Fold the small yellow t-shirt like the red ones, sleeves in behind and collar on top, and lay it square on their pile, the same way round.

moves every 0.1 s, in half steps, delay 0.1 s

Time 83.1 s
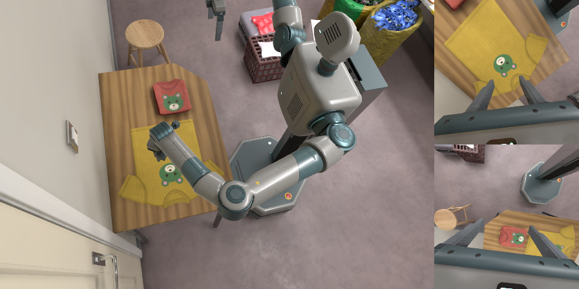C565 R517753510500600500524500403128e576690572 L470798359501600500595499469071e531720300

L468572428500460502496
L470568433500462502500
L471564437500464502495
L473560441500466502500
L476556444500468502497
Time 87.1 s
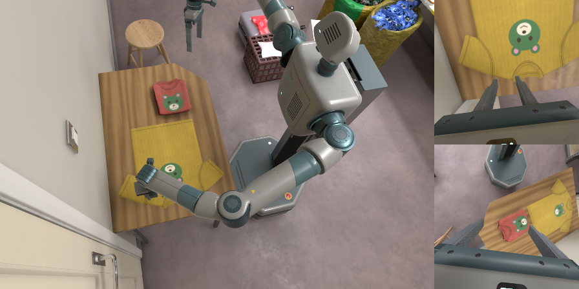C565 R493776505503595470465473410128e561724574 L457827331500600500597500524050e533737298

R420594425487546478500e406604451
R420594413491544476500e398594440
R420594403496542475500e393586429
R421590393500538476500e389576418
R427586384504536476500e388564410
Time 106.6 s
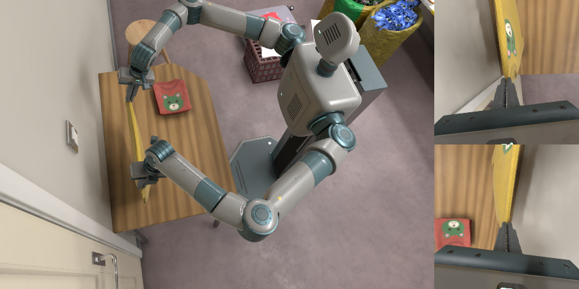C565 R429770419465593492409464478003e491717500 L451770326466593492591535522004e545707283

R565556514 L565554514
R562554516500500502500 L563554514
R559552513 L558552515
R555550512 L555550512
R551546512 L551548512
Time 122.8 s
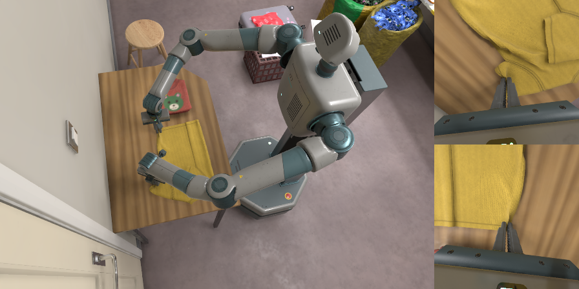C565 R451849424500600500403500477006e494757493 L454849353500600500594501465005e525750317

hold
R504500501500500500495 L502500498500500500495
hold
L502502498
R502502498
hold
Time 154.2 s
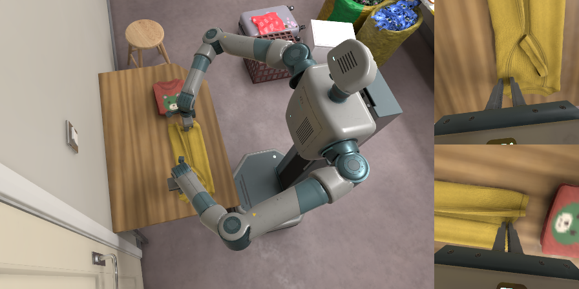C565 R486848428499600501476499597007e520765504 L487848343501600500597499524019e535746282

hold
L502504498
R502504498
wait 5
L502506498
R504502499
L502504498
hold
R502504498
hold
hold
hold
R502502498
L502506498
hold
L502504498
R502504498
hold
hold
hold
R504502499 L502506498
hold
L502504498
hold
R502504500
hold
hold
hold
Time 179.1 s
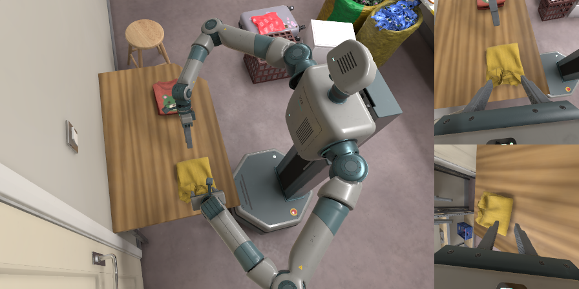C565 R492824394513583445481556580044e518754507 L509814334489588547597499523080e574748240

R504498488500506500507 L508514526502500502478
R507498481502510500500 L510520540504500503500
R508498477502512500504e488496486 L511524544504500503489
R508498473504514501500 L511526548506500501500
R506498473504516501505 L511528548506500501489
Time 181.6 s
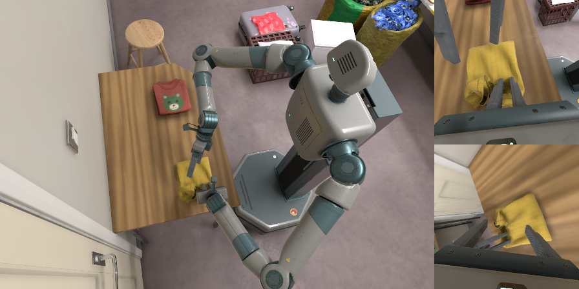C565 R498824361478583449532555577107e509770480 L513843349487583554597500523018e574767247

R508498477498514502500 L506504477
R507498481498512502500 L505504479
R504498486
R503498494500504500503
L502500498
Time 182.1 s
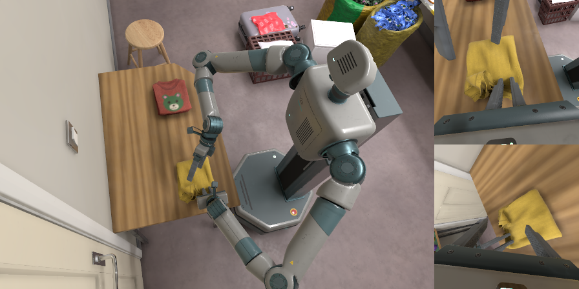C565 R499824357473582450538557573107e509773476 L514844345487583554597500523019e576767245

hold
hold
hold
hold
hold
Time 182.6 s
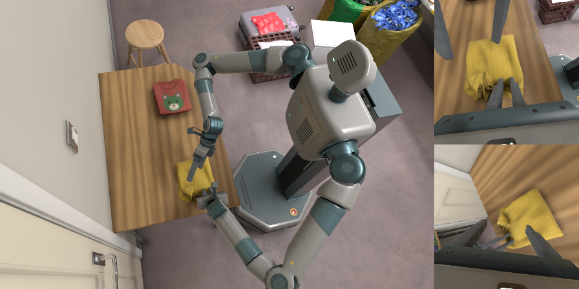C565 R499824357473583450538556573110e509773475 L514844344487583554597500523019e576767245

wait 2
L502500502
L502502502
L502504500
hold
L502502500
L502502500
hold
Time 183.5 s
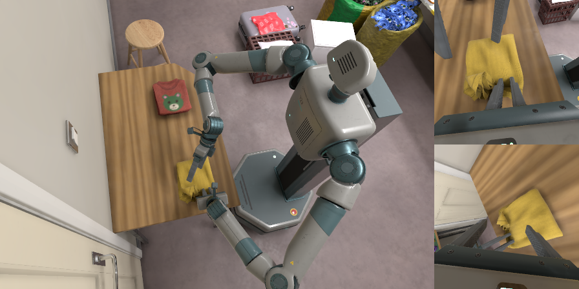C565 R499824357473583450538556573110e509773475 L514845344487583554597500523019e576767245

L502502502
hold
hold
hold
hold
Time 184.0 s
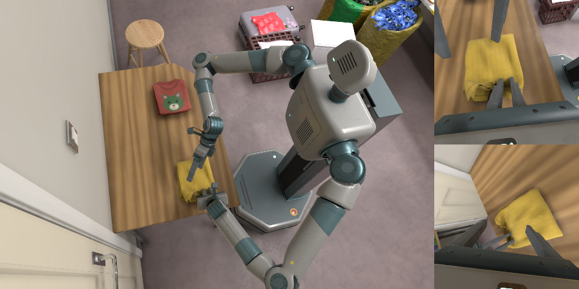C565 R499824357473583450538556573110e509773475 L514845344487583554597500523019e576767245

hold
hold
hold
hold
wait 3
R500498510506494501492 L502494500
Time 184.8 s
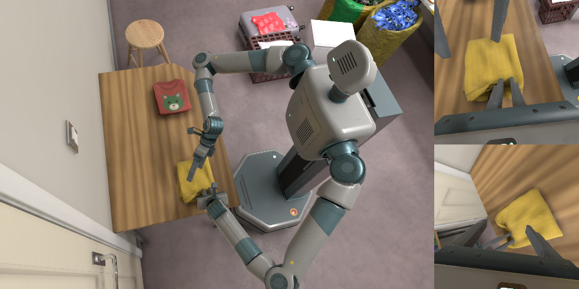C565 R499824357473583450538556573110e509773475 L514845345487583554597500523019e576767245

R499500522512488500483 L502490500502500500500
R497500534520480501500e481456507 L502484498
R496500542524476500489e477446507 L502480498502498500500
R497502546526472500500e477442505 L502474498502498500500
R495502548529470498489 L503470496504500501500
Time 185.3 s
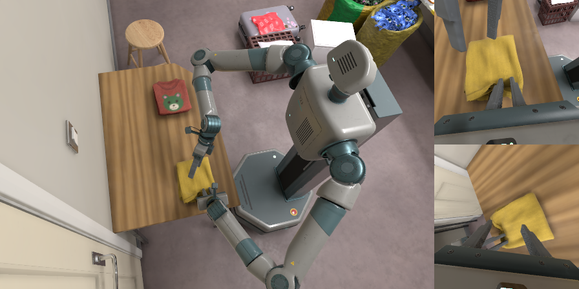C565 R498824361477587455531550581082e507768476 L514844344487582555597500523019e577767244

R496506550529468498500 L501466494504500501500
R494506550529466496490 L502464490506500501504
R496510550529466496500 L502460486506500501500
R495510548527466494492 L505458483508500503505
R497514546525468494500 L506456477508500503500
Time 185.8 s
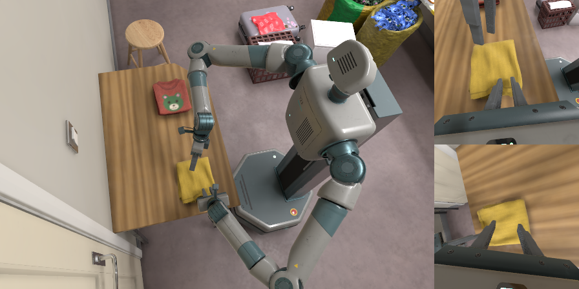C565 R497826371486594469512533594061e503758476 L514838342486581557597500524023e579764242

R498516542523470493494 L505456470510500503506
R496516538521472495500 L503454464512500502500
R497518532519474495496 L506452460512500502507
R498518526517476494500 L507452456512500502500
R499520522513480494497 L505452454512500504508
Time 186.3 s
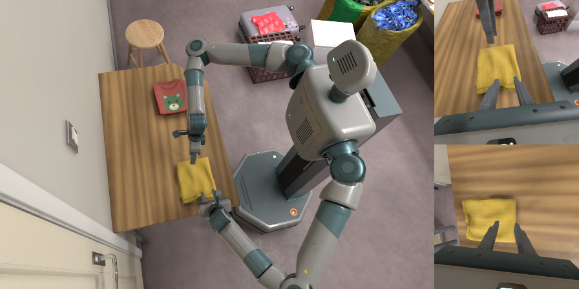C565 R496829379495598482493517598043e501753475 L515829336485576563597500524041e586760237

R499522518511482496500 L505454452514500504500
R502526514509484495500 L505454452514500504506
R500528512509488497500 L505458452514500502500
R501530508507490497500 L505460456512500502505
R501528508504492499500 L504464460510500502500
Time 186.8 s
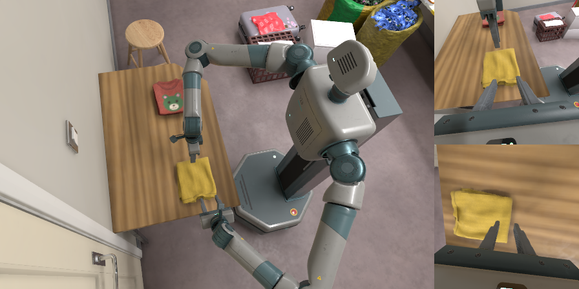C565 R496834382500600490481510598040e501754473 L516820327483570569597500524055e595756232

R501524506504494499497 L503468466510500503500
R501516504 L504478476
Re497498493
hold
hold
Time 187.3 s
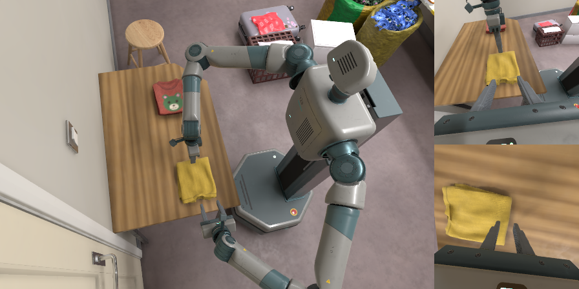C565 R496839383502600493477507597037e500755471 L516815320482566573597500524060e601754229

hold
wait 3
R502504502
R502512502
R504522503
R504526501
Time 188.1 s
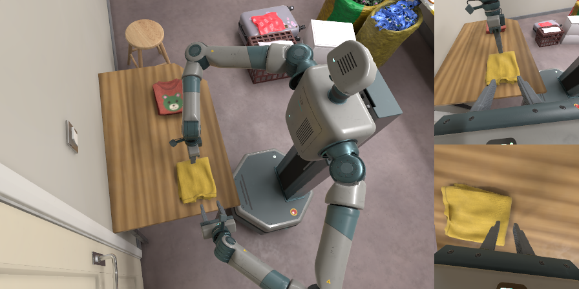C565 R496840383502600493477507597037e500755471 L516815320482566573597500524060e601754229

R504528501500498500500
R502524500
R502516502
hold
hold
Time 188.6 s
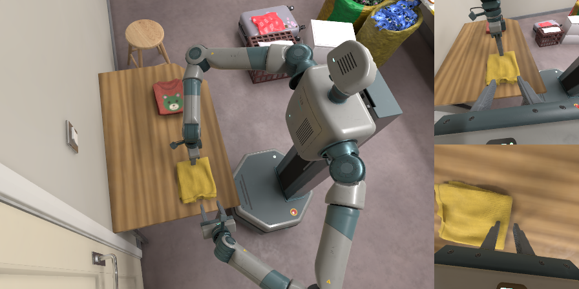C565 R496845383502600493476507597037e501758470 L516815320482566573597500524060e601754229

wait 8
R502500502
R502502502
R502504502
R502504502
R502504500
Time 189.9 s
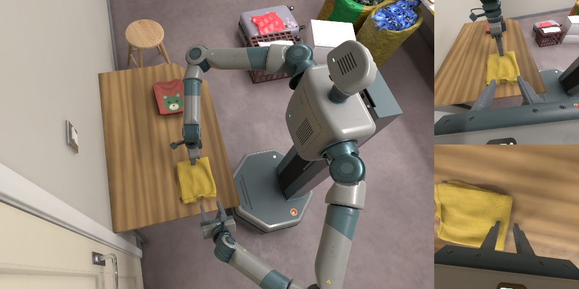C565 R496845383502600493476507597037e501758470 L516815320482566573597500524060e601754229

R502504500
hold
R502502502
R502502502
R502502502
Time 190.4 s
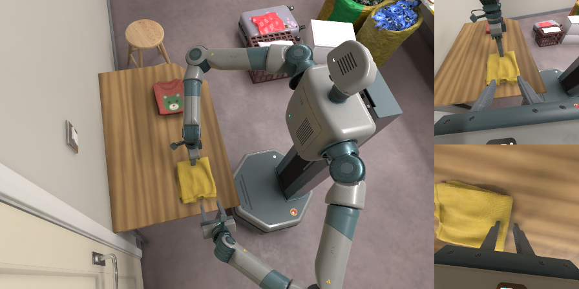C565 R496846383502600493476507597037e501759470 L516815320482566573597500524060e601754229

R502502502
R502502502
hold
hold
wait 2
R502500500498500500500
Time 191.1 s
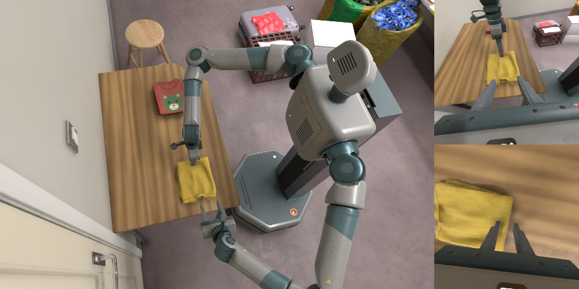C565 R496847383502600493476507597037e502759470 L516815320482566573597500524060e601754229

R502502500494500499500
R502504500490500498500
R502502502488500498500
R500502502486500498500
R500502502486502498500
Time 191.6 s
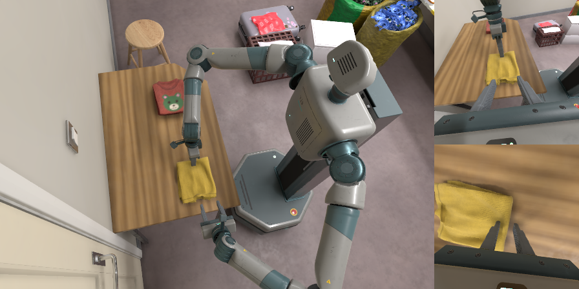C565 R496847383503599488476512596037e503760472 L516815320482566573597500524060e601754229

R502502502486502498500
hold
hold
R502502500
hold
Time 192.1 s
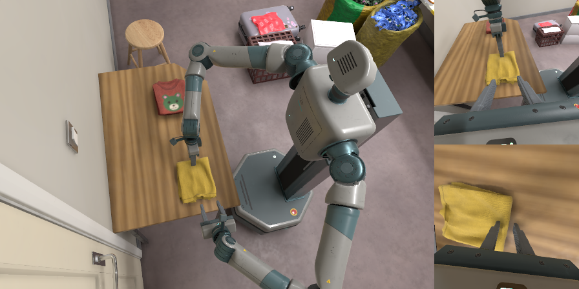C565 R496848383504598481477519596038e504762477 L516815320482566573597500524060e601754229

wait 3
R500502502500500500496
hold
hold
R502502502
R502502502500500500495
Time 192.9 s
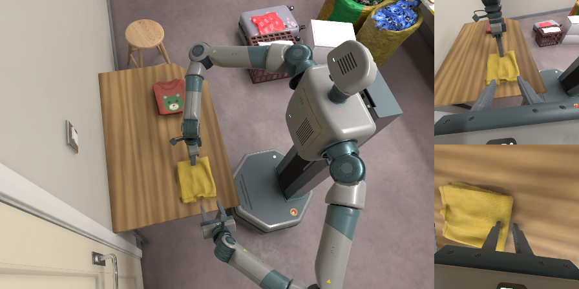C565 R496848382504598481477519595034e505762477 L516815320482566573597500524060e601754229

hold
R502502502502500500495
hold
R501502504502500500495
hold
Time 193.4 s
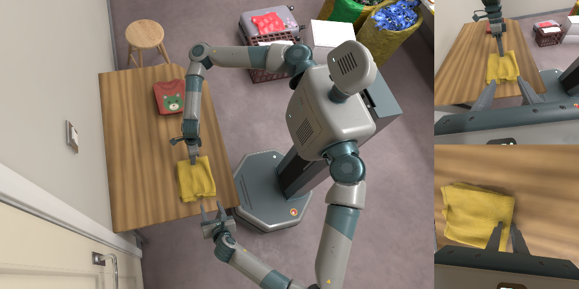C565 R496848382504598481477519595024e505762477 L516815320482566573597500524060e601754229

R501504504500500500491
hold
R500504502500500500497
hold
R500502502502500500495
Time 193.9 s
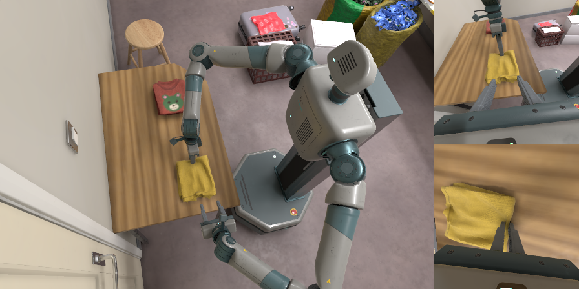C565 R496848382504598481477520595011e505762477 L516815320482566573597500524060e601754229

R502502502502500500495
hold
hold
hold
R501502504
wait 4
R500496502494500499500
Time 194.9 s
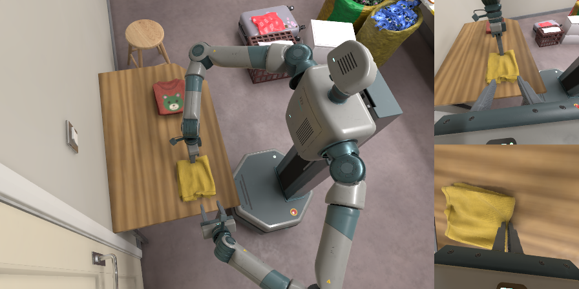C565 R496847382504598481477519595007e505762477 L516815320482566573597500524060e601754229

R500486502486500496500
R502478500481500495500
R502470500479500495500
R502462500477500494500
R500456500477500494500
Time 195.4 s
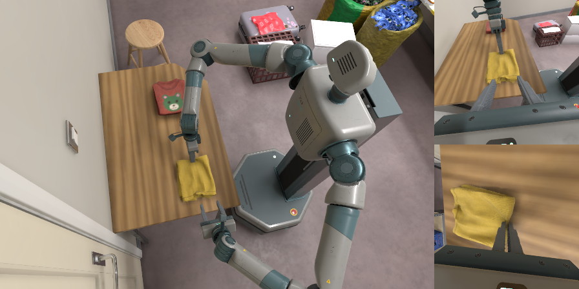C565 R496843382507595470478531593007e507761484 L516815320482566573597500524060e601754229

R500454500479500495500
R500450500481500495500
R502446500484498498500
R500442502
R499436504496500499500
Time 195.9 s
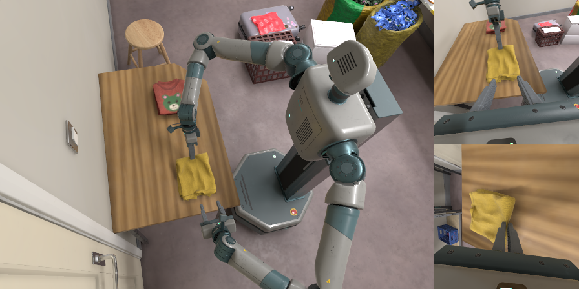C565 R496835382510591459479542588007e509760491 L516815320482566573597500524060e601754229

R499432508500500500500e491460507
R497426510504500501500
R496422514506500501500
R495420517508500501500
R495422521510500502500
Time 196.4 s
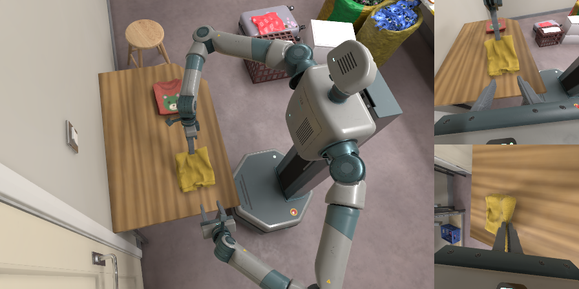C565 R495821384509591460479541589007e508752493 L516815320482566573597500524060e601754229

R494424525512500502500
R492426527512500502500
R492430529512500502500
R491436533512500502500
R490440537514500504500
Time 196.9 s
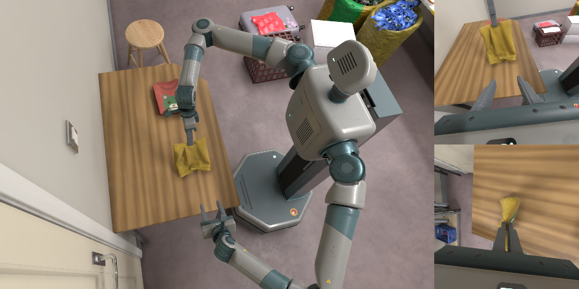C565 R493806389508594467478534592007e506743494 L516815320482566573597500524060e601754229

R488444541516500504500
R487448543516500504500
R487450547516500502500
R487454549516500502500e499458504
R487458549516500502500e499456504
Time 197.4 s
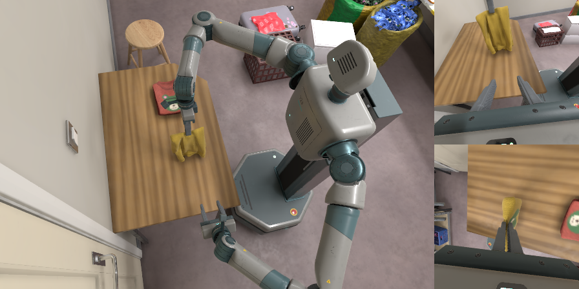C565 R490796397505597477477524595006e506734495 L516815320482566573597500524060e601754229

R487462549516500504500e499462504 Le492496501
R489466547516500504500
R489468543516500504500
R490472539514500502500
R494482527
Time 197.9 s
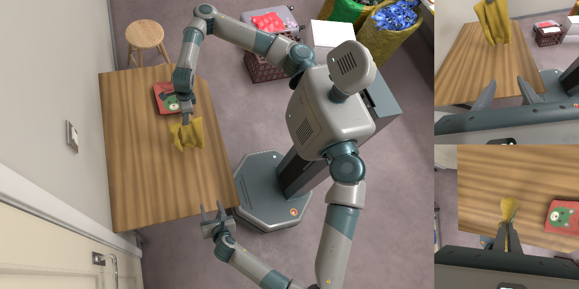C565 R487789406503599487477513596006e506727497 L516815320482566573597500524060e601753229

hold
hold
R502496502502500500500
hold
hold
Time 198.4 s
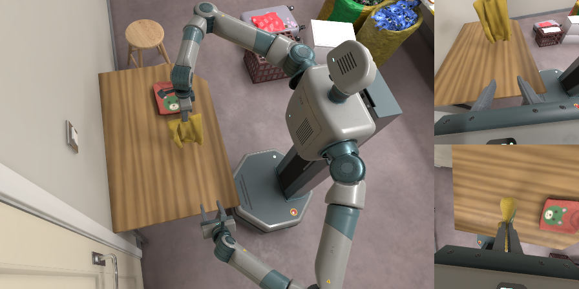C565 R487787408503600490477510597006e506725497 L516815320482566573597500524060e601753229

hold
hold
hold
hold
hold
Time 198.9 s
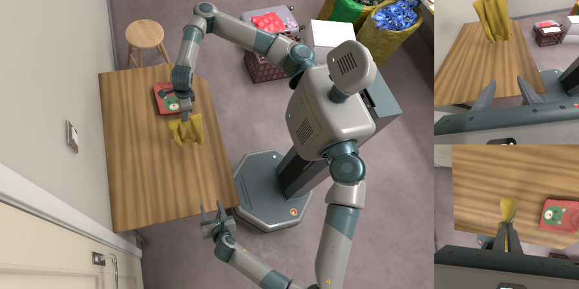C565 R487787408503600491477510597006e506725497 L516815320482566573597500524060e601753229

hold
hold
hold
hold
R501498504
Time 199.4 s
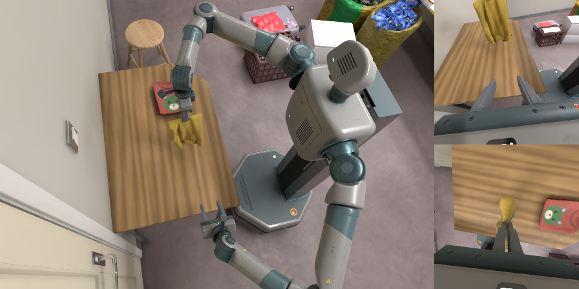C565 R487787408503600491477510597006e506725497 L516815320482566573597500524060e601753229

R498494514502500500500
R494490527
R490484539506500503500
R489482549506500503500
R487478557508500503500
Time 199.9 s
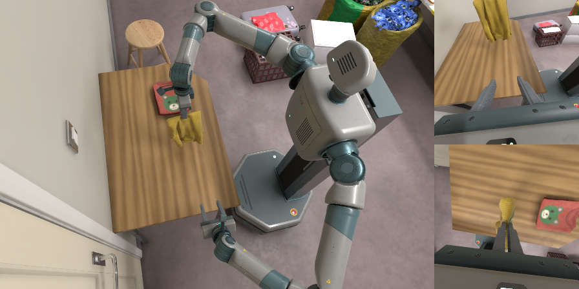C565 R485786412502600492477508597006e507725499 L516815320482566573597500524060e601753229

R484476562510500503500
R482474568510500503500
R480476576512500502500
R479476582512500502500
R477478587512500502500
